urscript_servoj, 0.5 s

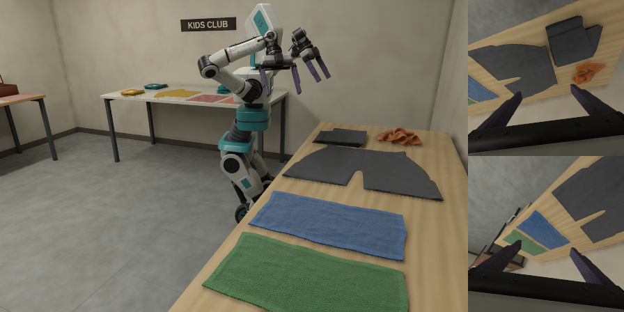R joints 50 135 -13 122 102 -98 71, 238 -548 1183, 26 -56 -79, 90 43 0, 128. L joints 125 -1 -75 85 -88 92 -114, 424 -134 1182, 52 -24 -82, 41 91 0, 128. Torso joints 302. Base. Camera 297 -1934 1436, -18 91 -36, 98 19 -3
servoj([0.8813, 2.3615, -0.2290, 2.1346, 1.7845, -1.7066, 1.2309]) # right
rq_move(0) # right
servoj([2.1796, -0.0258, -1.3045, 1.4750, -1.5339, 1.6013, -1.9873]) # left
rq_move(0) # left
set_torso([0.302])
set_base([0.000, 0.000, 0.0000])

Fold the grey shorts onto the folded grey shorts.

servoj([0.8867, 2.3630, -0.2314, 2.1357, 1.7856, -1.7083, 1.2270]) # right
servoj([2.1793, -0.0262, -1.3047, 1.4753, -1.5336, 1.6014, -1.9859]) # left
set_base([-0.014, 0.002, -0.1858])
